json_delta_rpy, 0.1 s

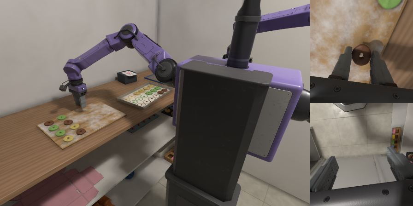R 354 56 267, 0 0 -100, 0 100 0, 94. L -45 742 57, 0 1 -100, -1 100 1, 36. Base. Camera -547 -98 534, 74 50 -46, 57 -82 2

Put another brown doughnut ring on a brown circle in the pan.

{"left": {"position": {"x": 20.2, "y": -9.9, "z": 1.2}, "grip": 0.37}}
